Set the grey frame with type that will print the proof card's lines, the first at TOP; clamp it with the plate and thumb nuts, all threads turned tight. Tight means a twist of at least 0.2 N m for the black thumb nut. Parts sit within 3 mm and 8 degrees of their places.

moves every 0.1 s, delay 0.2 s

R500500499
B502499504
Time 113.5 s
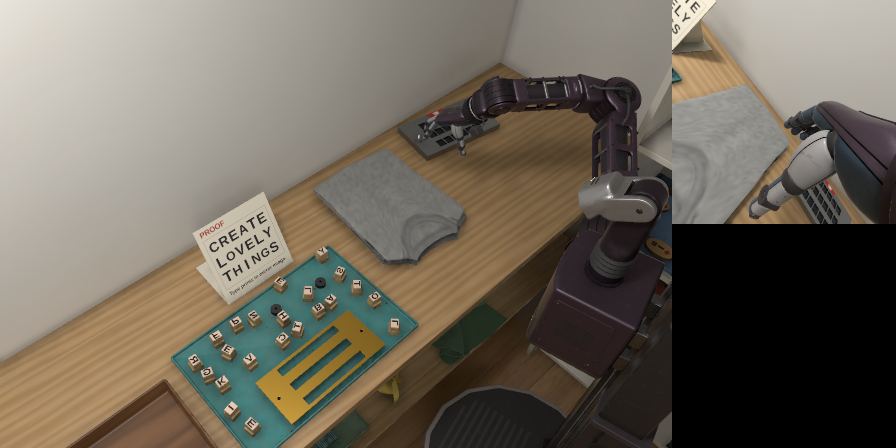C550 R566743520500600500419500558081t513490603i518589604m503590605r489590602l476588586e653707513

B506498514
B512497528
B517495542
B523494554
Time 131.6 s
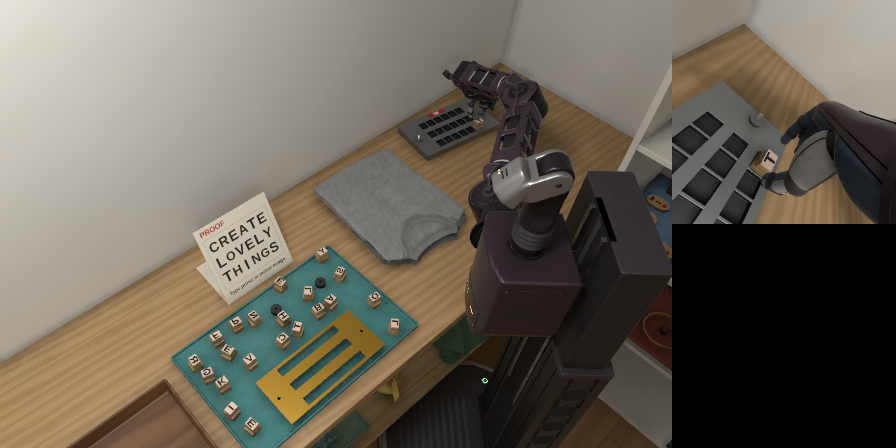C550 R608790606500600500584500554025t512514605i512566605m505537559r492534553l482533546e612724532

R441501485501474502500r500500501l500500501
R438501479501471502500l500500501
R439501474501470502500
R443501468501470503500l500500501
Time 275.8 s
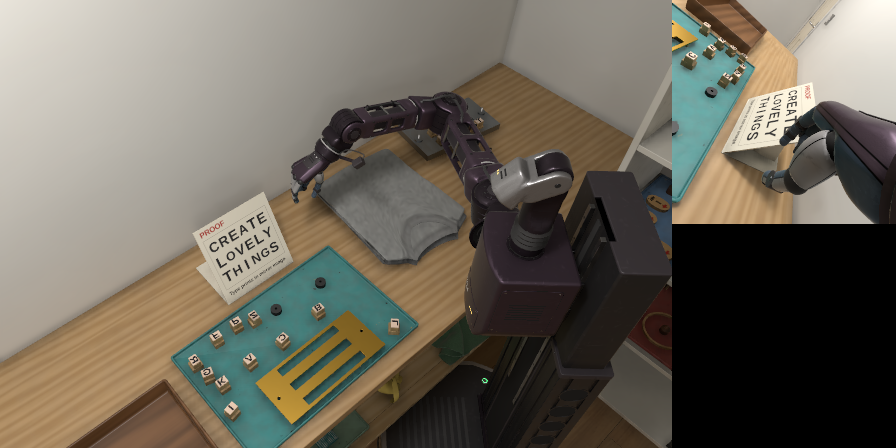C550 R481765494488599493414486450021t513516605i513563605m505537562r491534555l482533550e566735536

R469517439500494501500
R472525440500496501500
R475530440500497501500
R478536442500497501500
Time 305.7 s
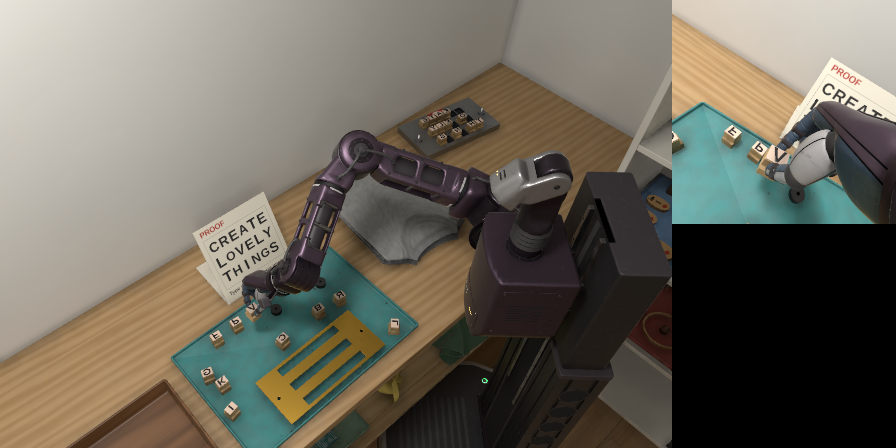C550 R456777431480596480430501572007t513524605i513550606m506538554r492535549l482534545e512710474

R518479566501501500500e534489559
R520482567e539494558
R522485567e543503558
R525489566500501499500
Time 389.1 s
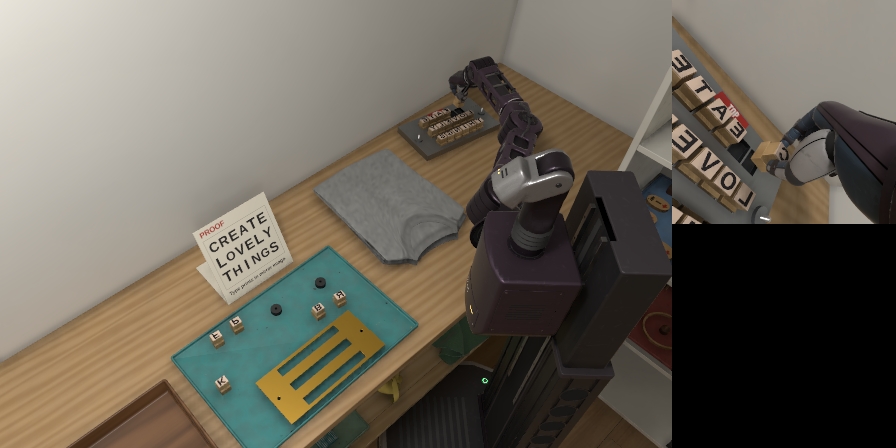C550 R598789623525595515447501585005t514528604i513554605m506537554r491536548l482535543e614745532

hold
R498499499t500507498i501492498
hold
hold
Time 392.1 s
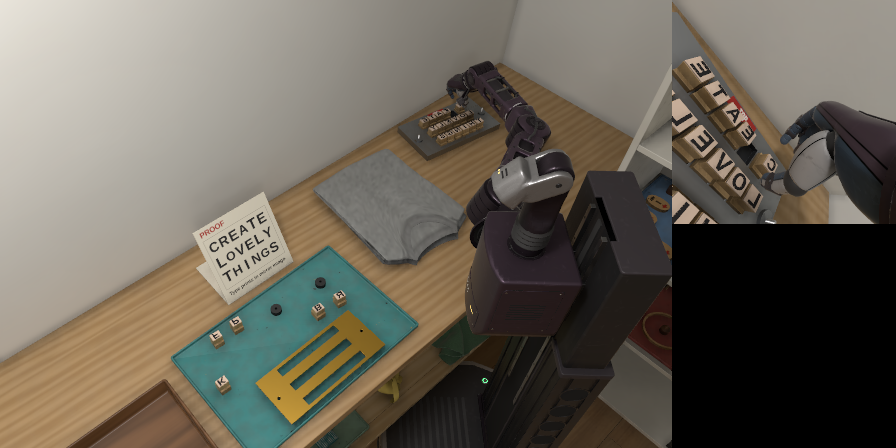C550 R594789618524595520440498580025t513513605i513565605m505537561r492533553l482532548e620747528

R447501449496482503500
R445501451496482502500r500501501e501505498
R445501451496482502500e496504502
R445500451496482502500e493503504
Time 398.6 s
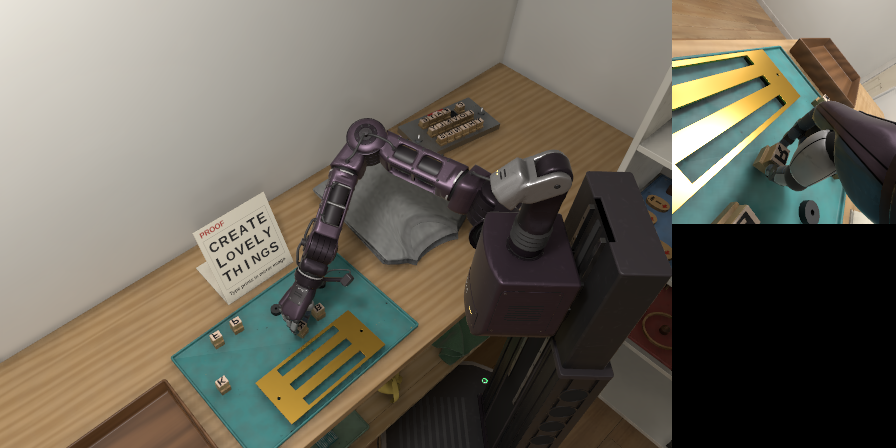C550 R481798427500600500442500419011t512523604i513556605m505537556r492535551l482534546e519727503

hold
hold
Rt501505499i500495499
R501498500t500502500i500498500
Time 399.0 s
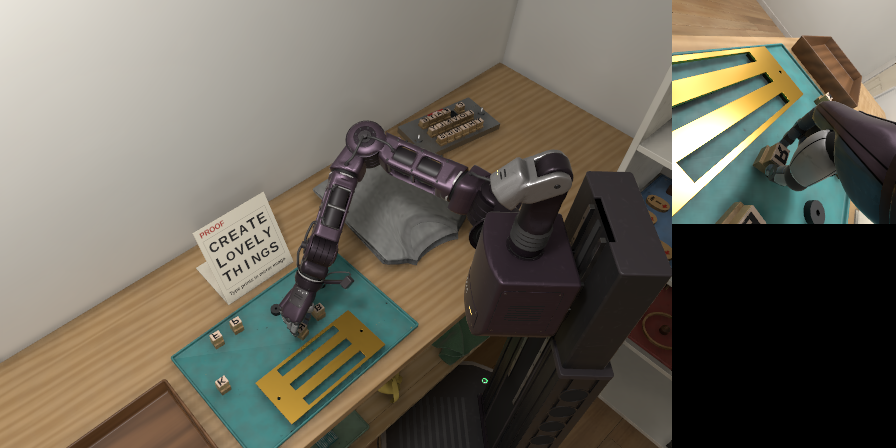C550 R481800427500600500442500419011t512523604i513556605m505537556r492535551l482534546e519729503

R501494500t500499500i500501500
R501490499t500497500i501503500
R500484499t500495500i500505500
R500479499t500494500i500506500m500500502r500500502l500500501
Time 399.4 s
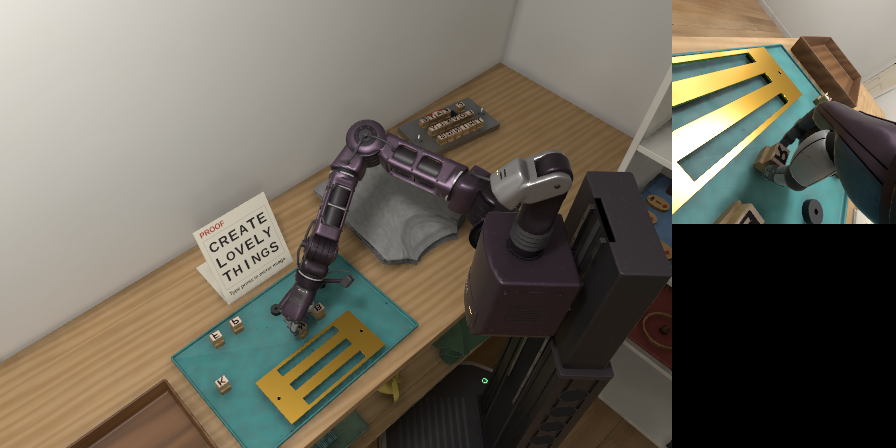C550 R481799428500600500442500419013t512522604i513557606m505537556r492535551l482534546e519728503

R501479499500502500500t500496500m500500504r500499503l500500502
R501483499500505500500m500500505r500499504
R501491499500510500500
R501497499499516501500m500500502l500500501
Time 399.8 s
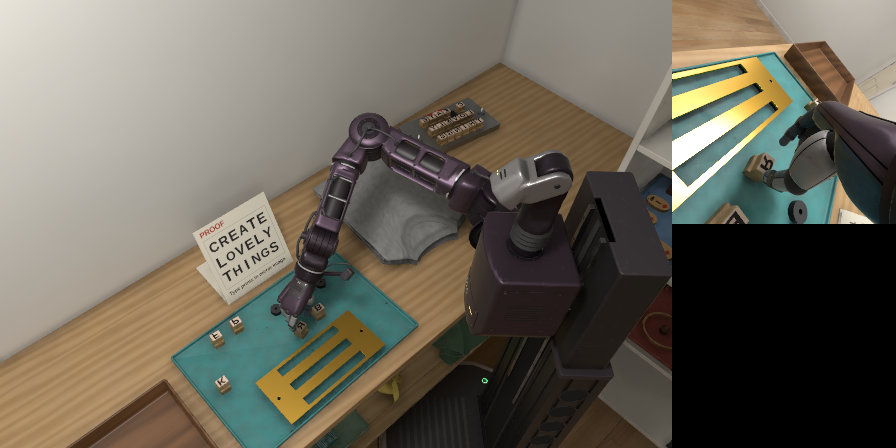C550 R481792428500600500441499420021t512516604i513563606m505537559r492534553l482534547e520724504

R501500499499523502500m500500501r500500501l500500501
R501501500498528502500m500500501l500500501e498511499
R501500499498530503500
R501500499498530503500
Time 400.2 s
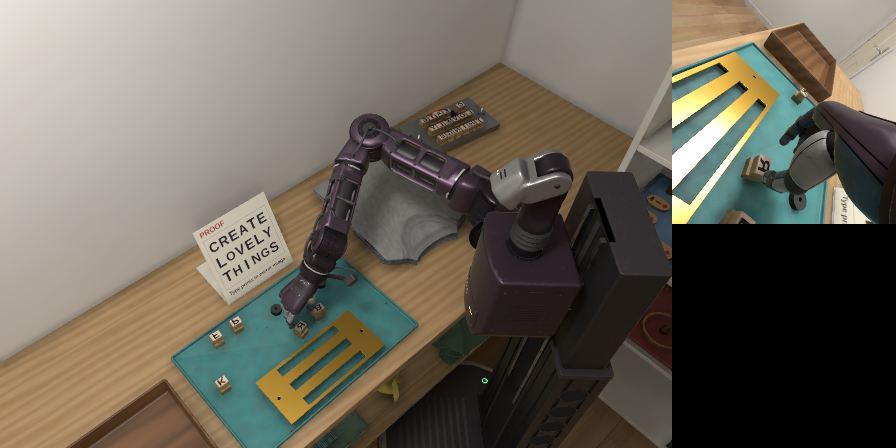C550 R481791428499600499427498432021t512516604i513563606m505537562r492534555l482534548e521725504

R501499499499531503500l500499501
R501500499499531503500e488501479
R502501498500531503500e486491473
R502502498500531503500e485484466
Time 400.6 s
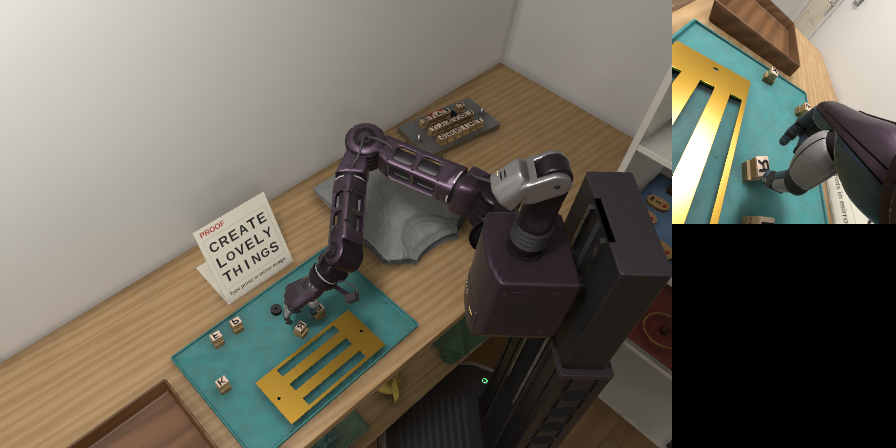C550 R481791428494600498404494472021t512516604i513563606m505537562r492534555l482533549e518730501

R502504498500531503500e486475460
R501504499501531503500e488463448
R500505499502531503500e492459440
R500504499502530503500e497463438
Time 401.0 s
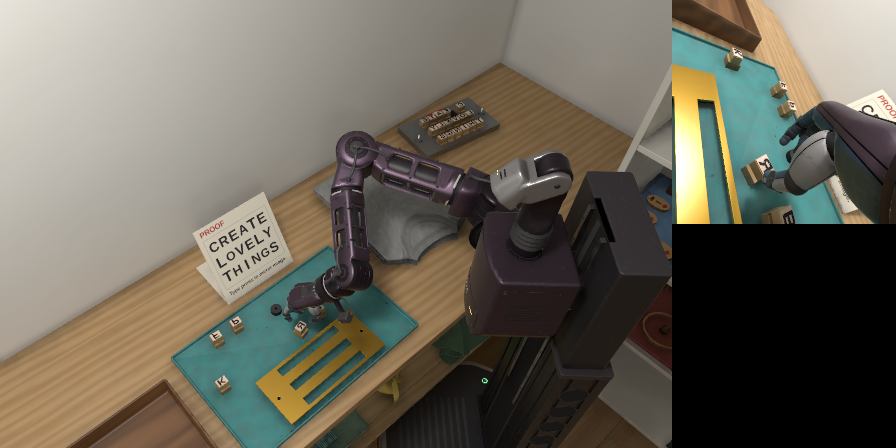C550 R482792428490599500401490512021t512516604i513563606m505537562r492534555l482533550e513725489

R500504499501526503500e500476448
R501504500501521503500e501486461
R501504500501515502500e501494473
R501503499501510501500e500499484
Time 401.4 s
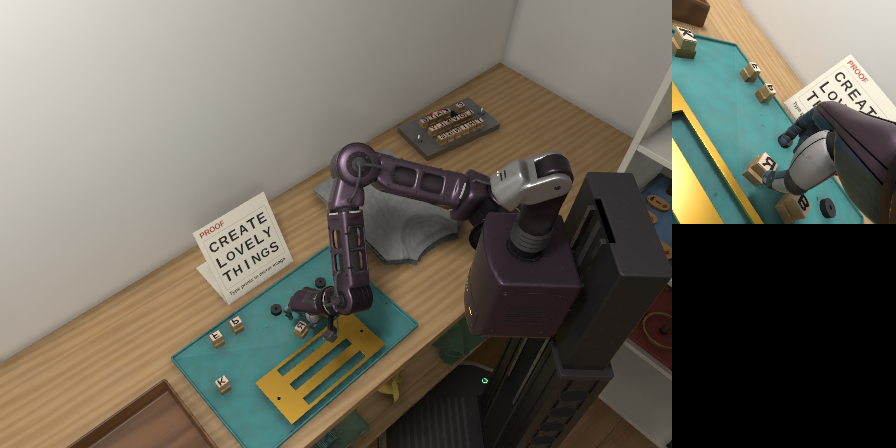C550 R481794427487599506413486547021t512516604i513563606m505537562r492534555l482533550e510711468

R501502499
hold
hold
hold
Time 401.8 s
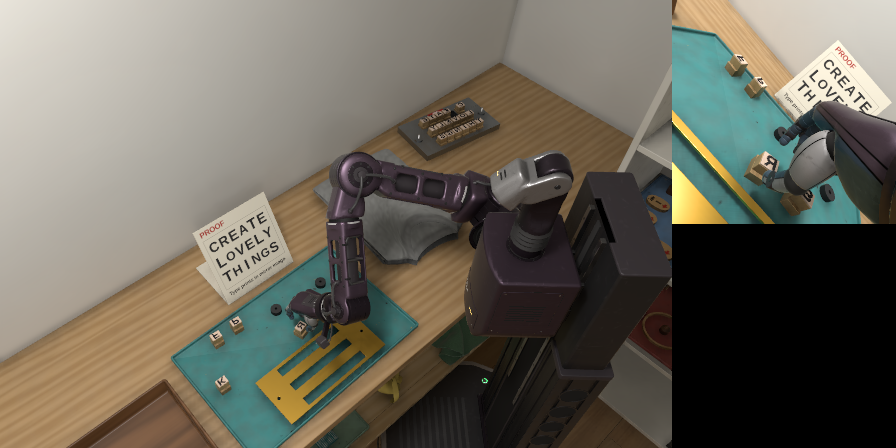C550 R481795428487599509419484557021t512516604i513563606m505537562r492534555l482533550e510710460

R500507500500498499500t500505500i499495500e501497493
R500513500500496499500e501498490
R500513500i500494500e500502491
R501510500500498500500t500504500i500494500e499504495
R501506500t500504500i500494500
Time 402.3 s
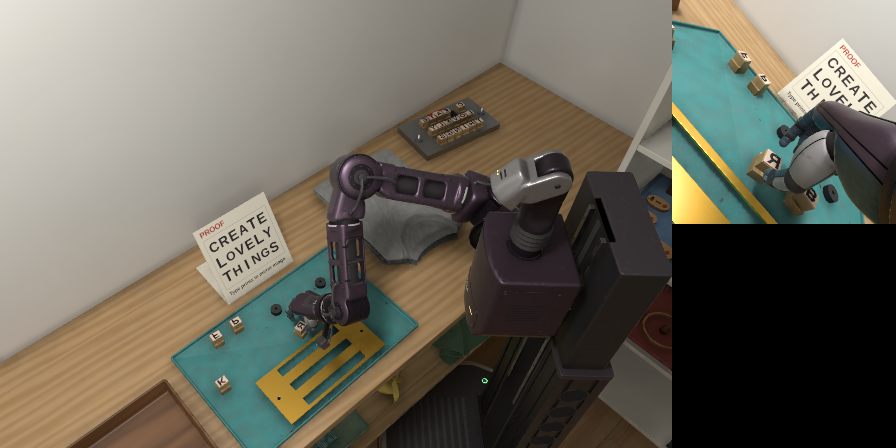C550 R481798428488599508418485555017t512519604i512560606m505537562r492534555l482533550e511710458

Rt500504500i500494500
Rt500504500i501493500
R500499500t500504500i501493500
Rt501502499i501495498
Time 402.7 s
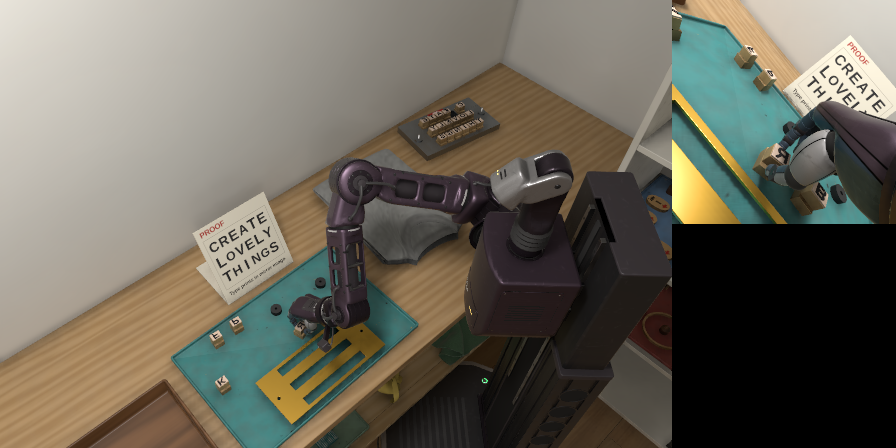C550 R481801428487599508417485554009t512524604i513554606m505537562r492534555l482533550e510711457

R501499500t501507498i501492497m500500498r500500498l501500499
R501495499t501508498m500500497l501500498
R501490499t500510498i501493498r500500497
R501483499m500500497l500500498
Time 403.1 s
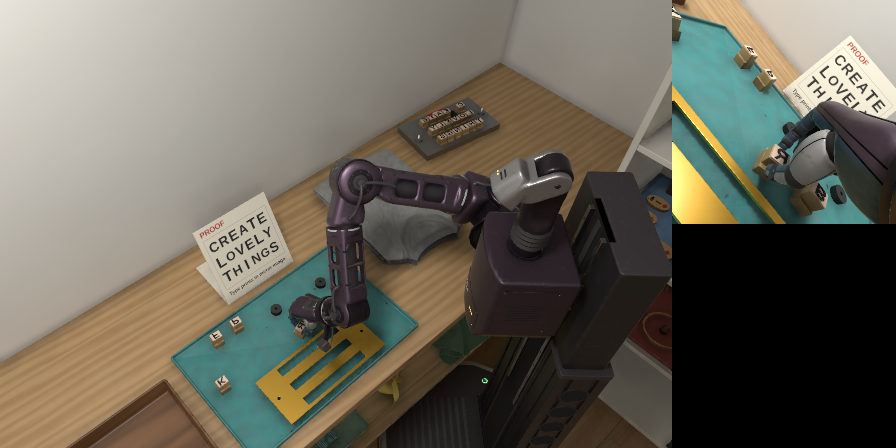C550 R481801428487599508417485554008t513523605i513550605m505537562r492534555l482533550e510711457

R501478500i501492498r500500498l500500498
R501474499
R501476499t501508498m500500497r500500498l500500498
R501484499
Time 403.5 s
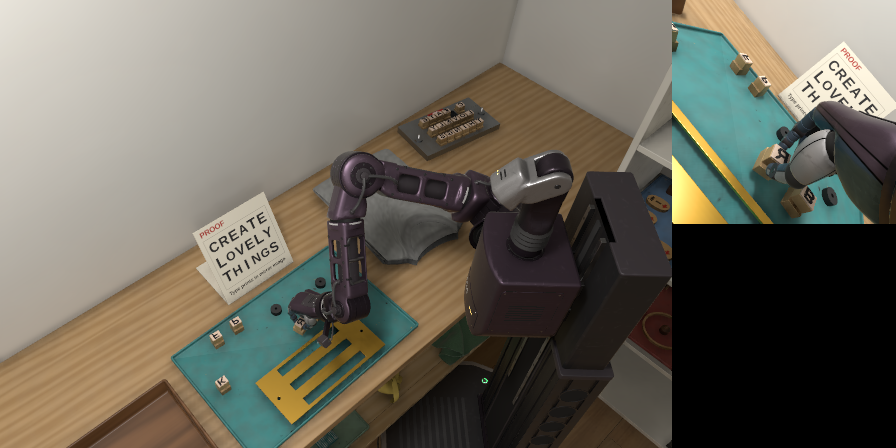C550 R481796428487599508417485554007t512524605i513551606m505537559r492534552l482533547e512707459

hold
Rm500500498r500501498l500501499
hold
hold
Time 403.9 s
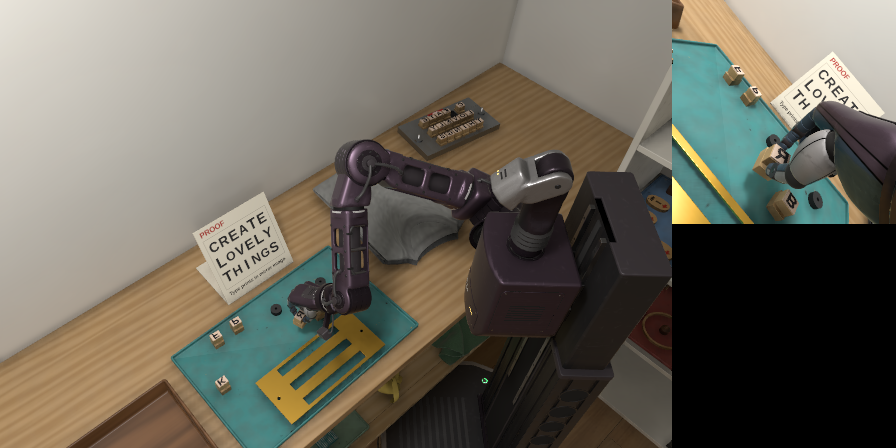C550 R481788428487599508417485553007t512524605i513551606m505537556r492533550l482533545e513702461

R500494504e504493503
R499488511r499501499l500501499
R497483523
R496483534
R494481548500501500500e514483544
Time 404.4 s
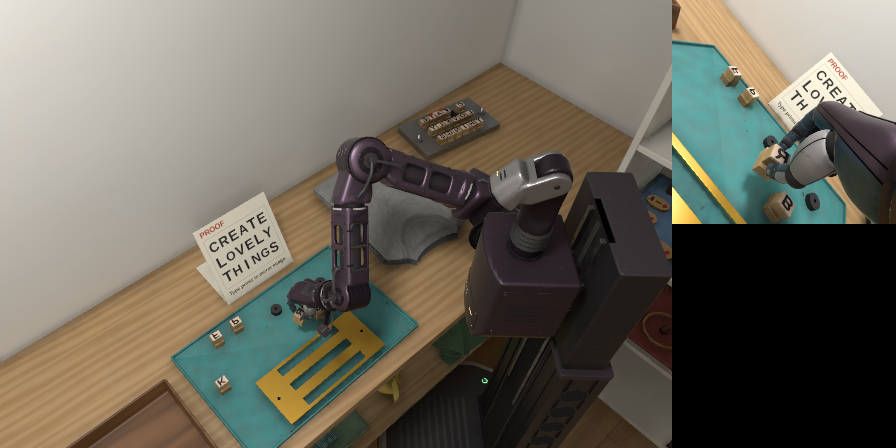C550 R481787430487599508417485553007t512524605i513551606m505537554r492535549l482534544e515700462

R495479559e521482553
R497479566501502500500e527483558
R499481568501502500500e531489558
R502484568500503500500e535501566
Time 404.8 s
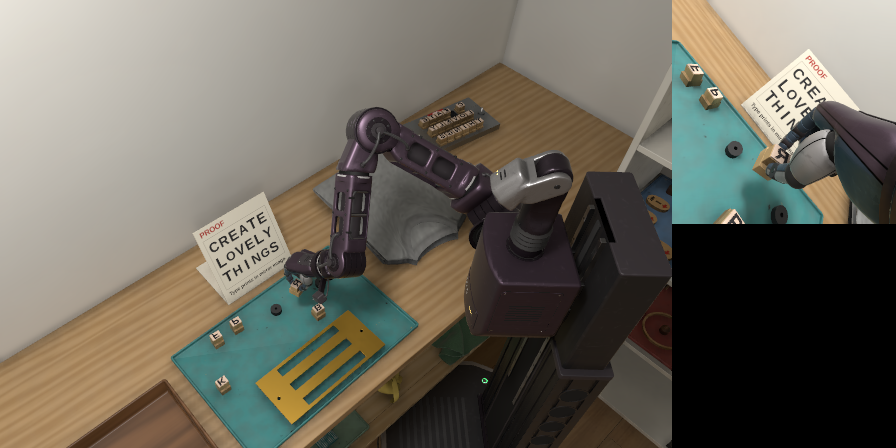C550 R479779447487599508417485554007t512524605i513551606m505537554r491535548l482535543e520694478

R504488568e538512569
R507493570500503500500e542524570
R509496570501503500500e547533567
R513499569501503500500e553542563
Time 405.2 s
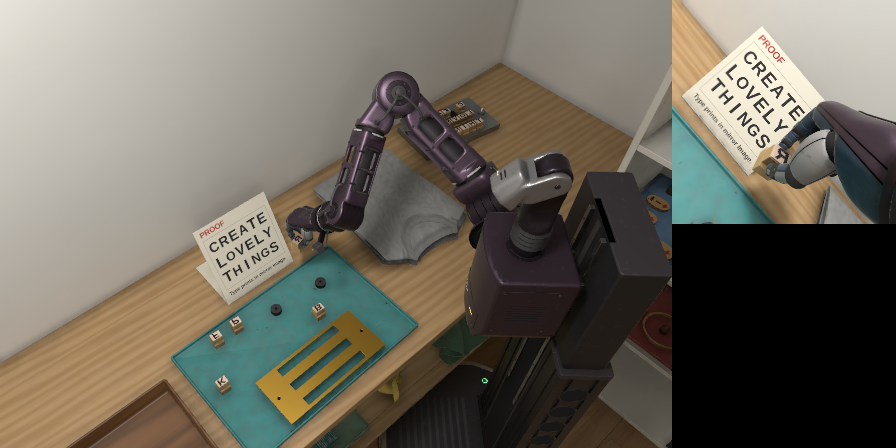C550 R479773474488599508419485556007t512524605i513551606m505537554r491535548l482535543e534693503

R515501567501503500500e556547554
R519502566500504500500e560556547
R523503564500504500500e563564538
R529503563500504500500e564569528
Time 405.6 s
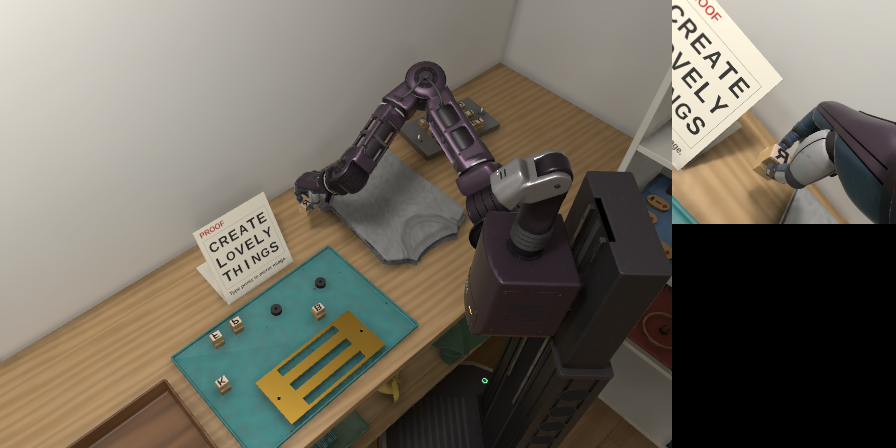C550 R484772501488599509421485559007t512524605i513551606m505537554r491535548l482535543e554708527

R535504561501504500500e563566515
R542505556501505500500e564554506
R547505552501505500500e564538498
R551506550501505500500e562522492
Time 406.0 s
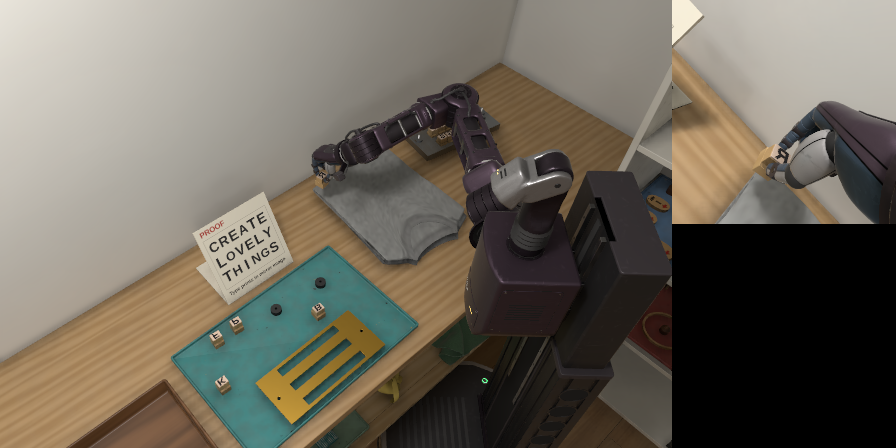C550 R494773526489599509424485563007t512524605i513551606m505537554r491535548l482535543e578733538

R551505548501505500500t502508498e560508489
R552505547501505500500e555502486
R552505547501505500500e551503483
R552506546500505500500e547509480
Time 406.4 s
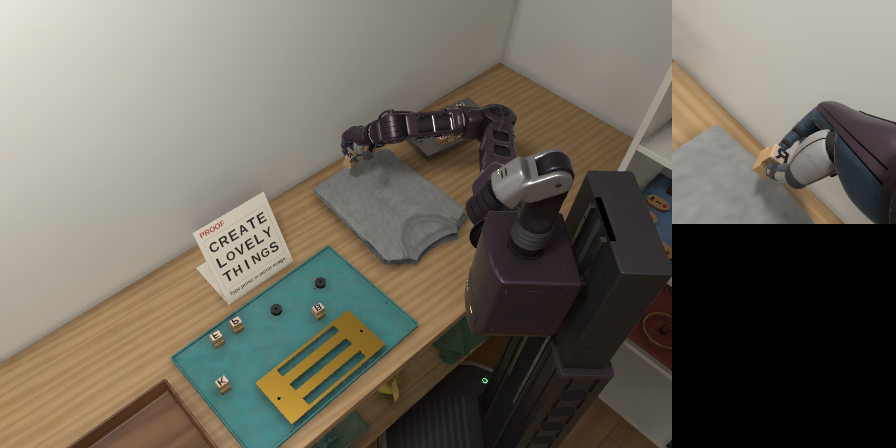C550 R513776546489599510428485568007t513524605i513551606m505537554r491535548l482535543e602744536

R552506545500505500500
R553507545500505500500
R553507546500505500500e529504482
R552507545500505500500e522504485
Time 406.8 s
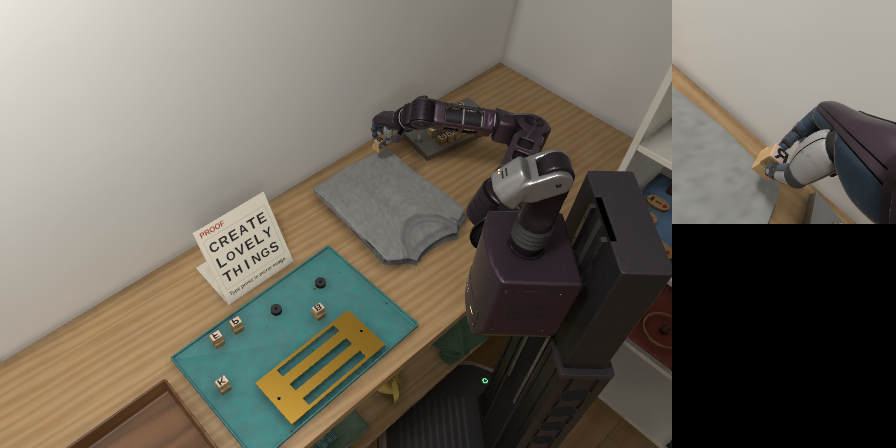C550 R534778564489599511433485572007t513524605i513551606m505537554r491535548l482535543e621746528

R552507546501505499500e517502488
R552507546501505499500e512501491
R552507546501505500500
R552506546500505500500
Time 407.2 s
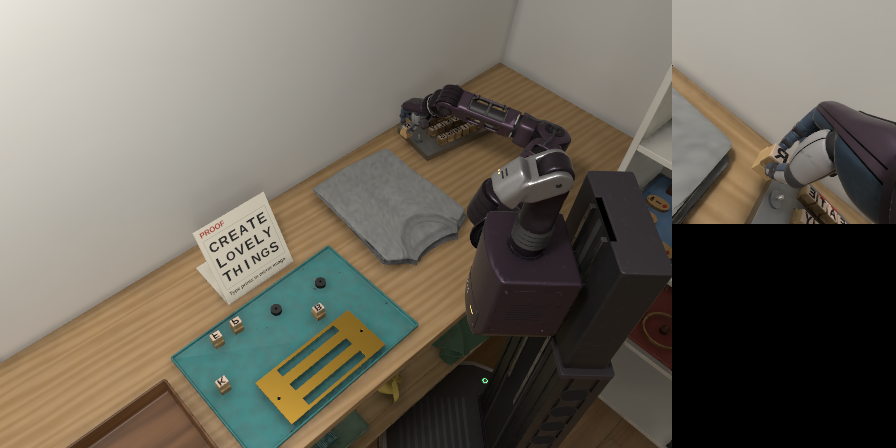C550 R555781582490599512437485577007t513524605i513551606m505537554r491535548l482535543e630747522

R552506547501505500500
R547508549501505499500
R541510551501505499500
R533510547501505499500e464508522
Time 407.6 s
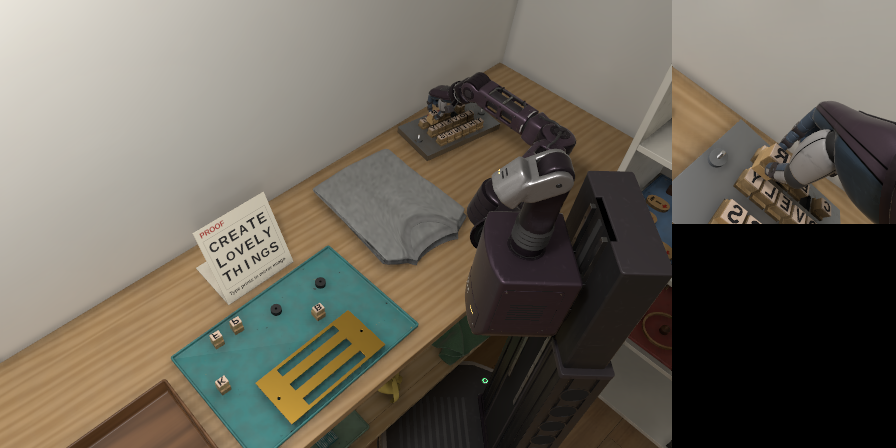C550 R574783597491599512442485580007t514524605i513551606m505537554r491535548l482535543e632746521

R525509539501504499500e460507521
R516507525
R509504515
R503501506501501499500
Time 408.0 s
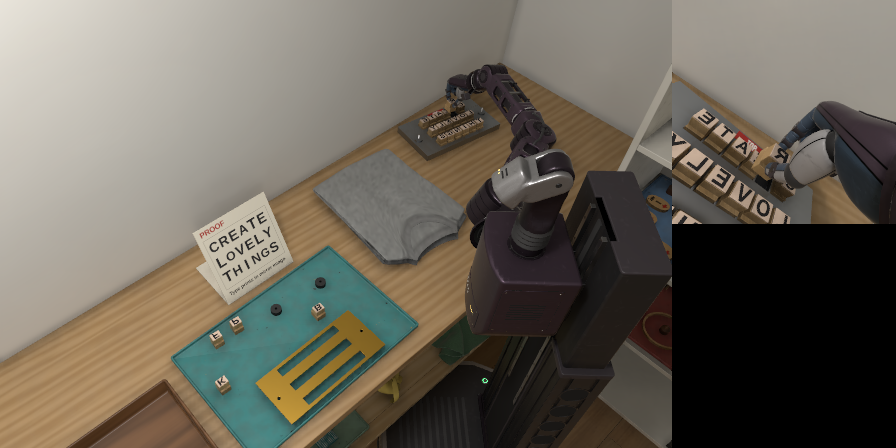C550 R591787618492599513447485584007t514524605i513551606m505537554r491535548l482535543e620749528

hold
Rt499509498
R499499498500500500500
hold
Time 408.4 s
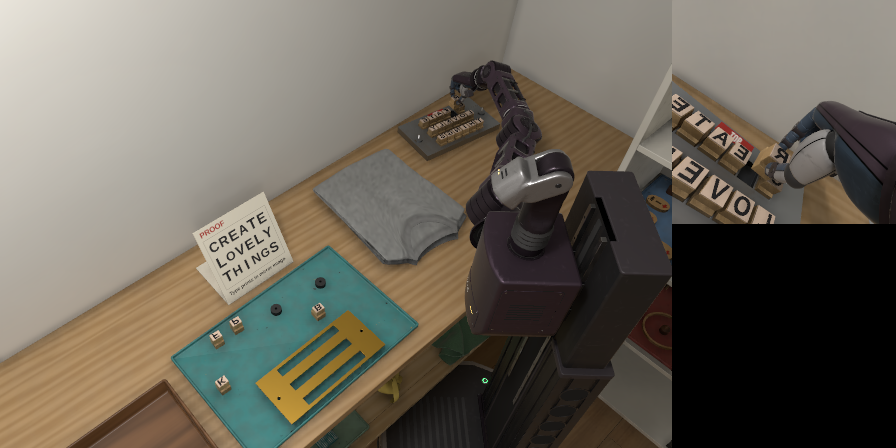C550 R594789622492599513448484584007t514524605i513551606m505537554r491535548l482535543e614748531

hold
R498499498
R497500498499501500500
R497501498498502499500
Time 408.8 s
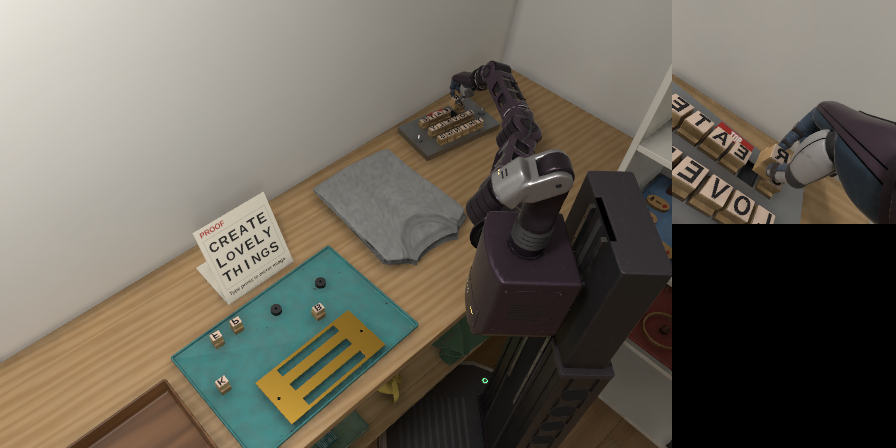C550 R594789622492599513449484584007t512524605i513551606m505537554r491535548l482535543e614748531

R497504498498503499500t502509497
R497508498498502499500
R498511498
R498513498499501499500
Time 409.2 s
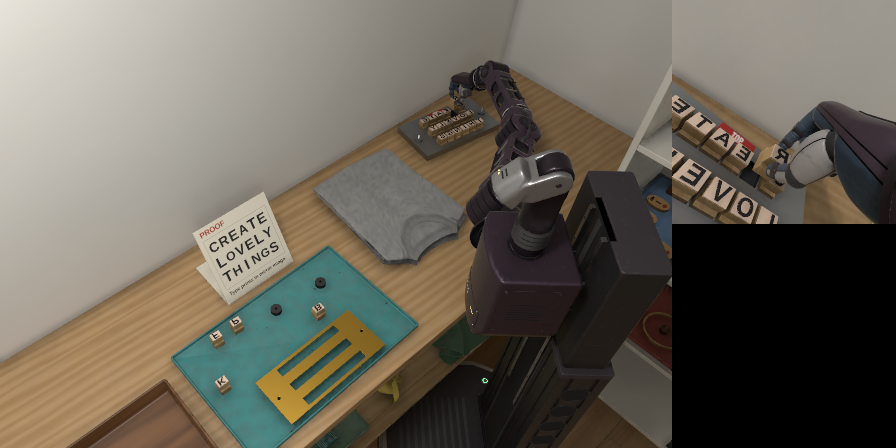C550 R593790622493599512450487586007t512525605i513551606m505537554r491535548l482535543e614748531

R499513498
R499511498
R499508498
R499506498
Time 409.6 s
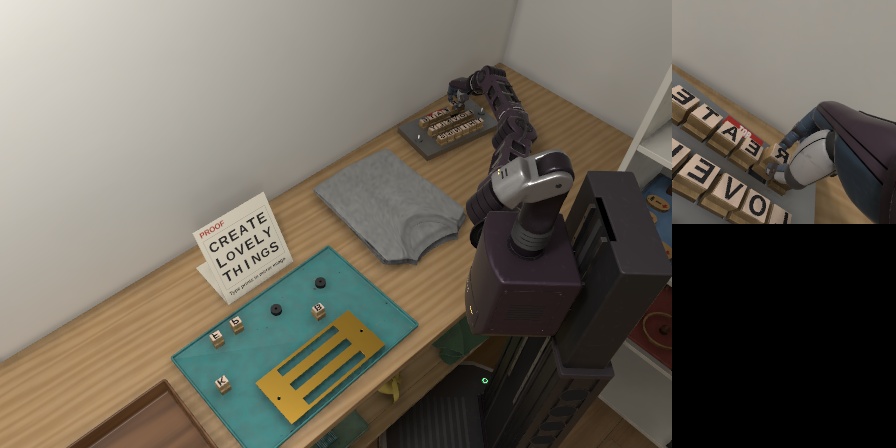C550 R593795622494599510452488587007t513525604i513551606m505537554r491535548l482535543e612750532

R499505498
R499503498
R499502498
hold
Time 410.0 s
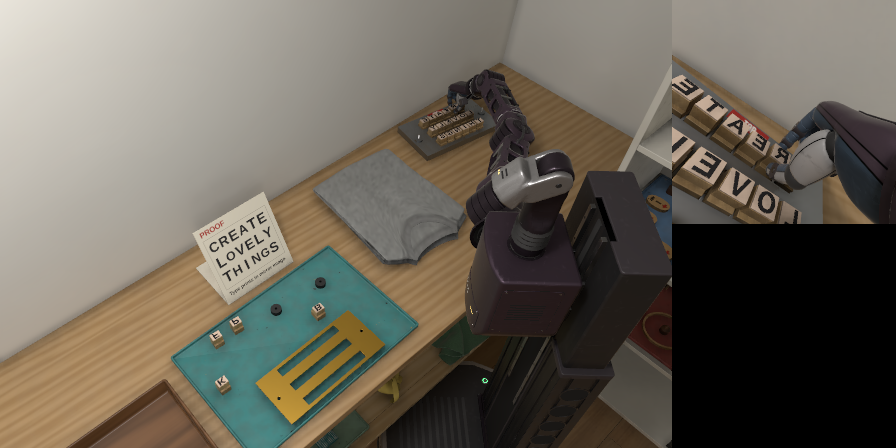C550 R593798622494599510452488587007t513525604i513551606m505537554r491535548l482535543e611751532

hold
R498499498
hold
hold
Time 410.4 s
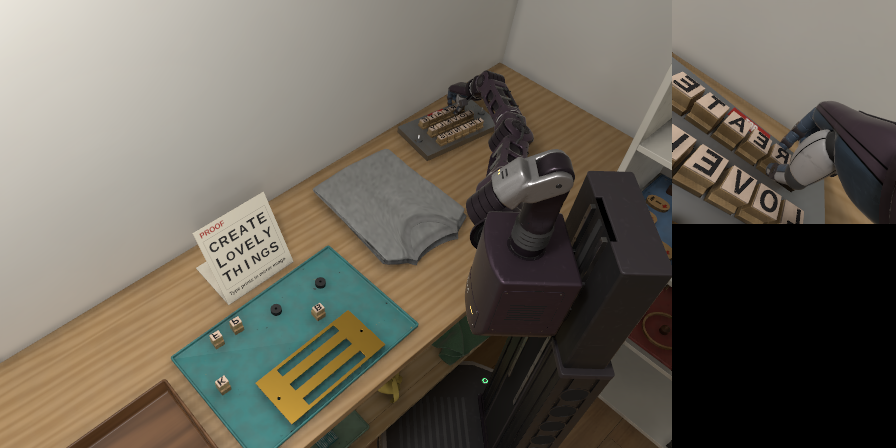C550 R593799622494599510452488587007t513525604i513551606m505537554r491535548l482535543e610752532

R499499498t501506499i501494498
R499498498t500502500i500498500
R499494498t500499500i500501500
R499490498t500497500i499503500
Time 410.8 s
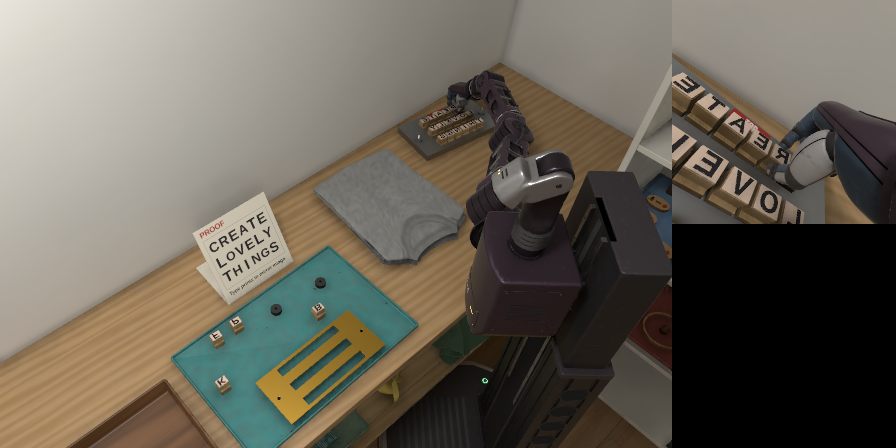C550 R593798622494599510452488587007t512524604i513551606m505537554r491535548l482535543e610752532

R499483498t500495500i499505500
R498479497500499500500t501483500i500519499m500499503r500499503l500500502
R497479494500497500500t500474500i499528499m500498504l500498504
R493484489500495500500t500473499i500529498m500500506l500499503
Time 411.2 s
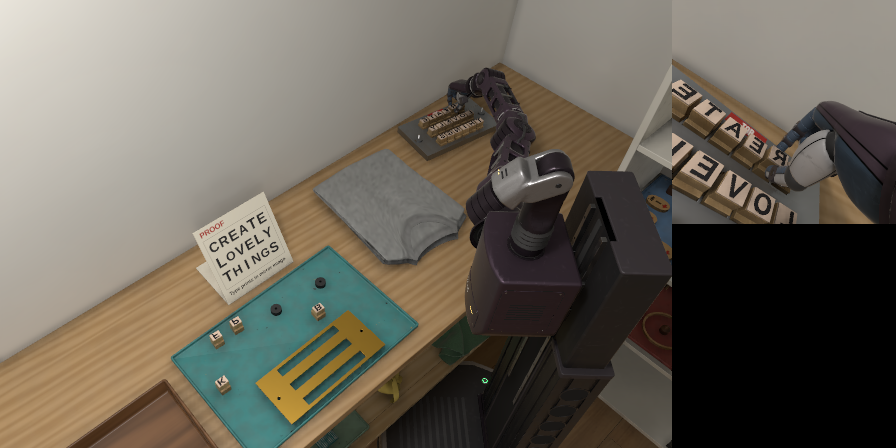C550 R593795622494599510452488587012t512521605i513553606m505537554r491535548l482535543e612750532

R487491480500490500500t500483499m500501505r500500502
R480496470500485500500i501508499m500501504l501499502
R472500459499478500500r500500502l501499503
R465501451499473500500
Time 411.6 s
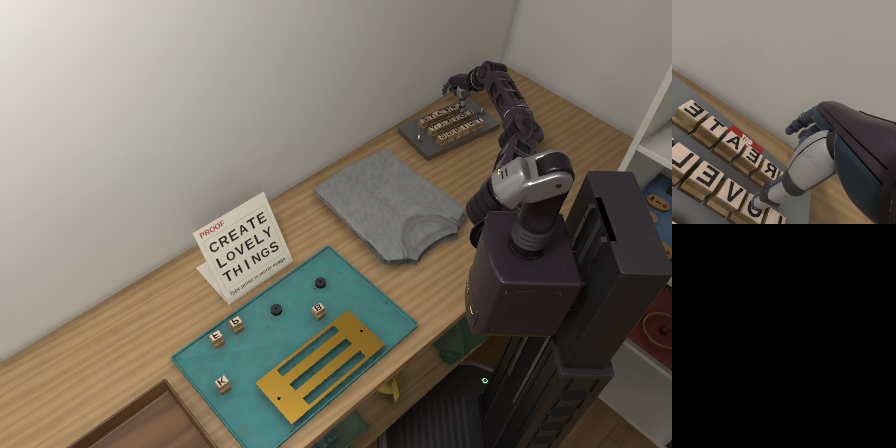C550 R590789618494599510446489583055t512493604i512585605m505536560r491534551l481534547e617749530

R458501449498469500500r500500502
R454501452498469500500r500500502
R450501455498468500500
R453500459499470500500
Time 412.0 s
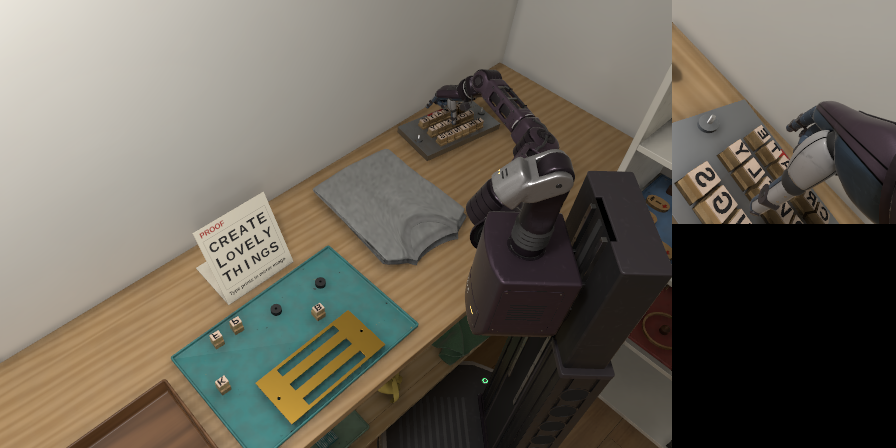C550 R578789602492599507422489562058t513492604i513587604m505537562r491534553l482533549e625753524

R468499473499480500500r500500501
R485499487
hold
hold
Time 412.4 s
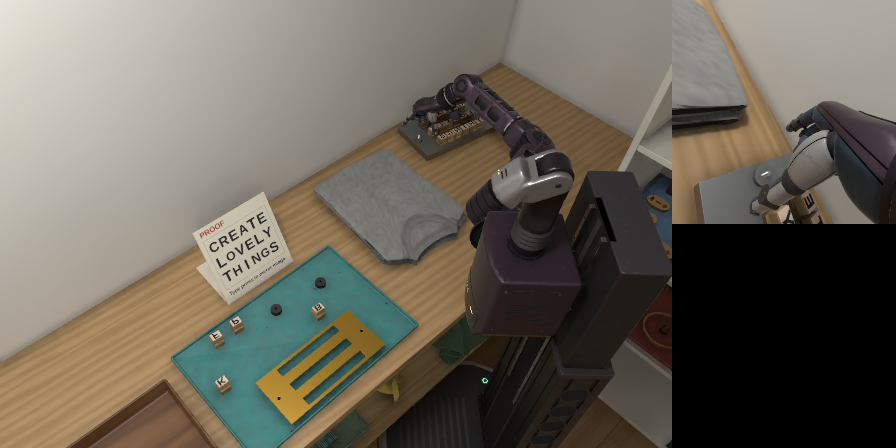C550 R562789587491600502405491530058t513492604i513587604m505537562r491534555l482533550e623754525

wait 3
R498500499
R497500499
hold
hold
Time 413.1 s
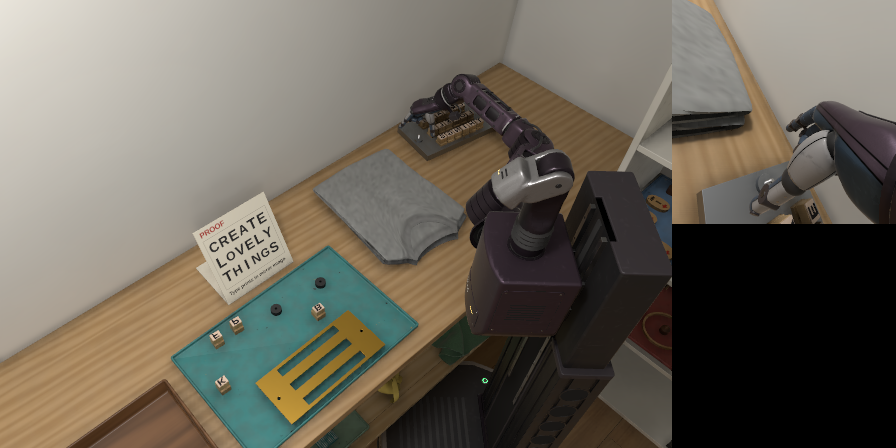C550 R561790587491600501404491528058t513492604i513587604m505537562r491534555l482533550e622755525

hold
R482499483500488500500
R463499467500476499500
R451499458500469499500e480492512
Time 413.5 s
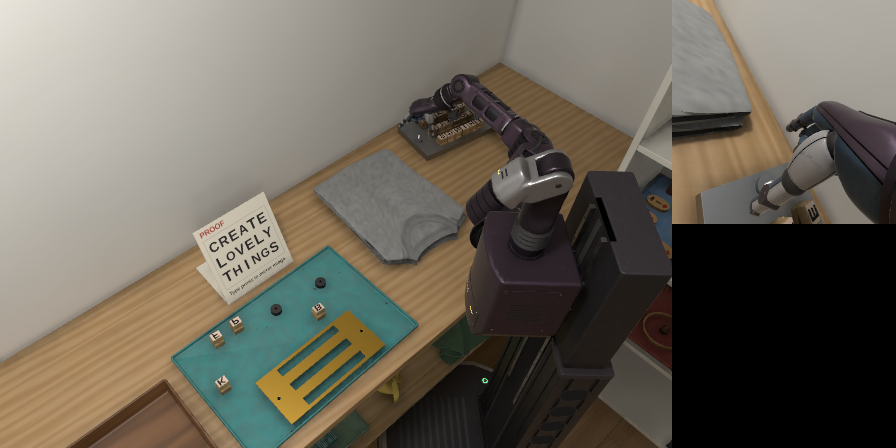C550 R560790586491600501404491527058t513492604i513587604m505537562r491534555l482533550e622754526

R450499457499469499500e476486515
R452499457499469499500e472484516
R452499456499469499500e468481516
R453499456500468499500
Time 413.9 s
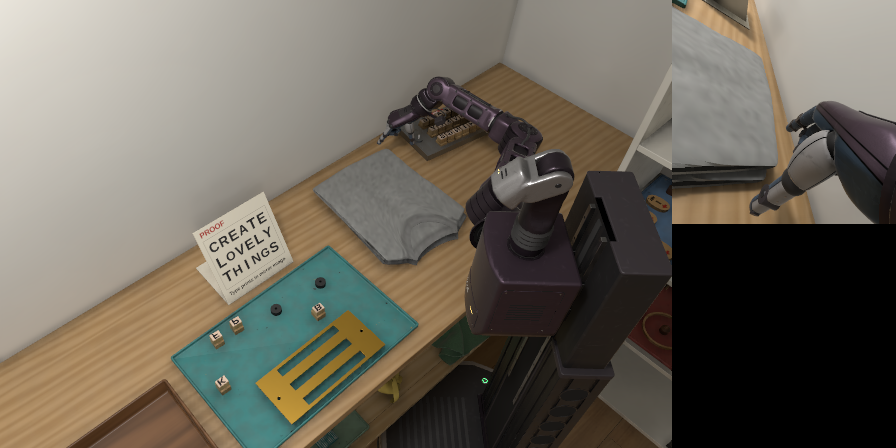C550 R542789571492600497401492489058t513492604i513587604m505537562r491534555l482533550e616752529

R454500455500468499500
R456499454500468499500
R458499453500469499500
R461499449500468499500
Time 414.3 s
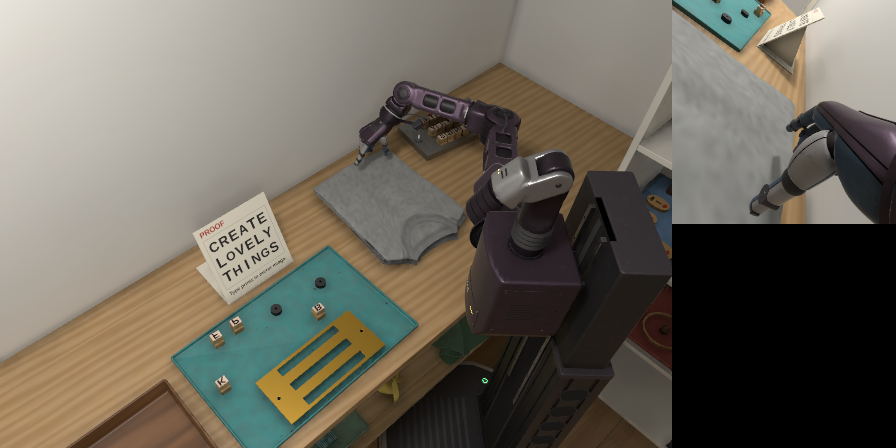C550 R525790555496600495414494449058t513492604i513587604m505537562r491534555l482533550e603745535

R465499446500469499500
R470499443500469499500
R473499441501469499500
R476500439501469499500
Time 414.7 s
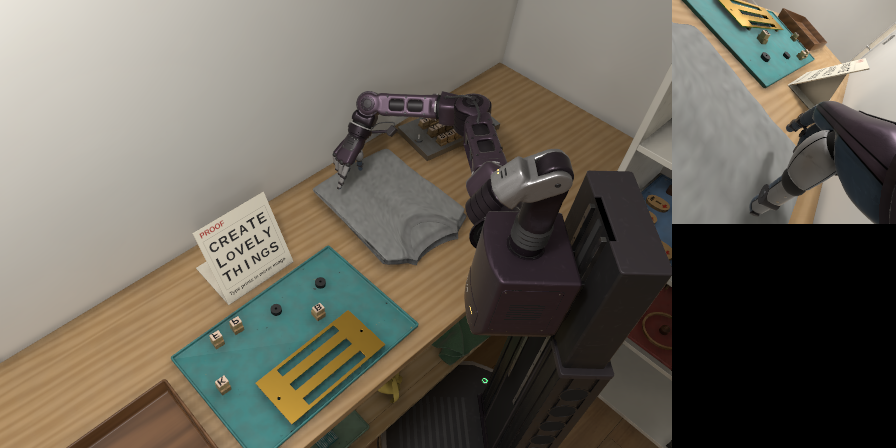C550 R511790538499600494439495421058t513492604i513587604m505537562r491534555l482533550e585738538

R478499438501470500500
R481499436500471500500
R483499434500472500500
R485499432501472500500
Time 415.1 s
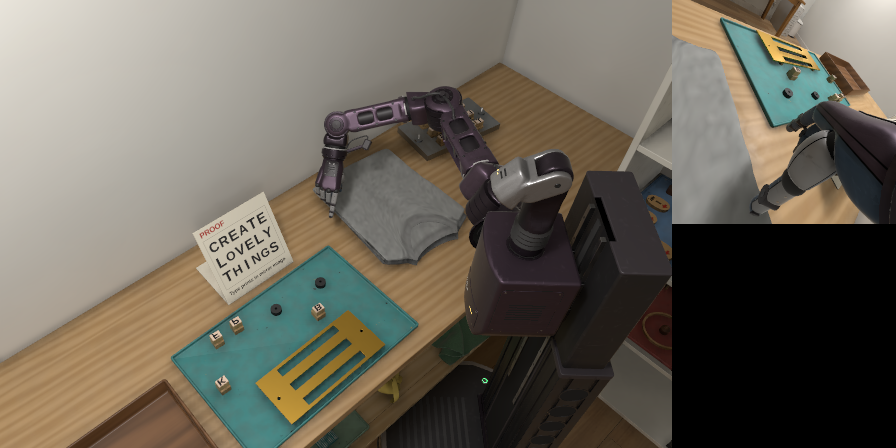C550 R500790512503600496480497402058t513492604i513587604m505537562r491534555l482533550e567731536

R487499432501473500500e451490475
R489499430501474500500e450491470
R491499429501475500500e452492466
R493500428500477500500e454495462
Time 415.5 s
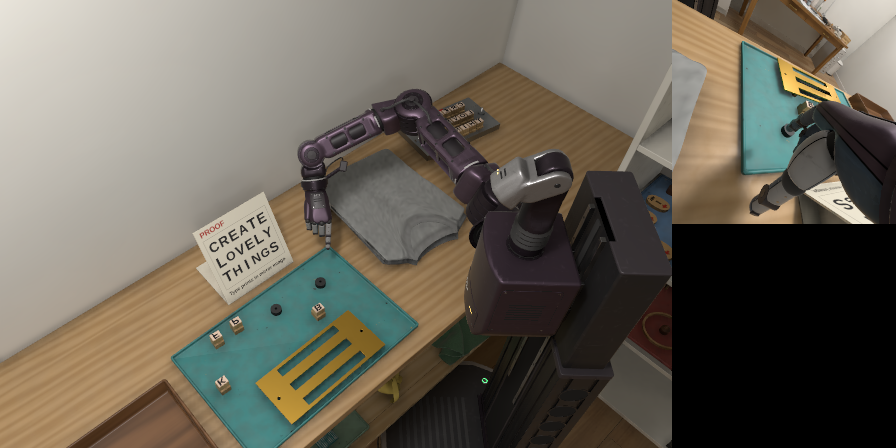C550 R494790487505600499518498402058t513492604i513587604m505537562r491534555l482533550e548727529

R495500428500479500500e456497458
R496499427500482500500e459497454
R498499426501483500500e462499450
R500499427500486501500e467500449
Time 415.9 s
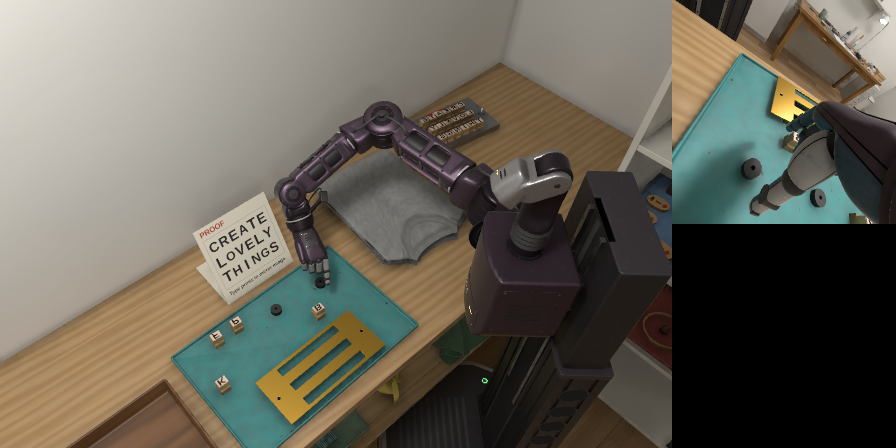C550 R491790459505600502547499412058t513492604i513587604m505537562r491534555l482533550e529725514

R503500426500488501500e471502447
R505504428500491501500e476504447
R507509431500493500500e480507446
R508517442500495500500e485512452
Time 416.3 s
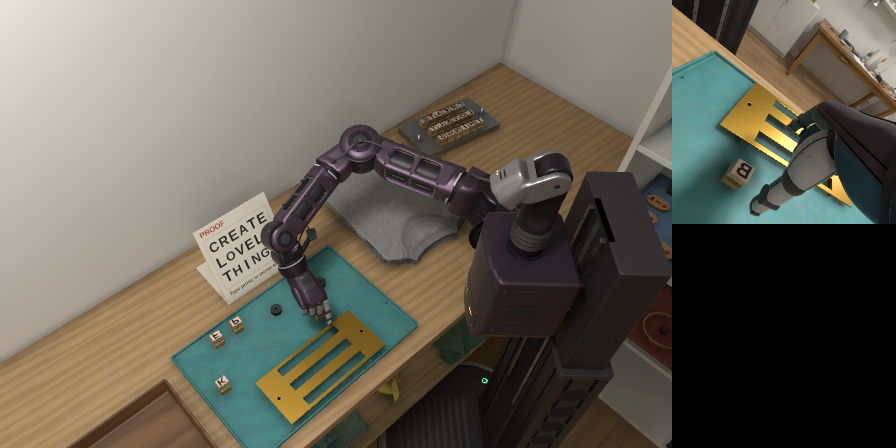C550 R491790431504600503562500422058t513492604i513587604m505537562r491534555l482533550e515725494

R507521456
R505519473499499501500
R503513485
R502507493
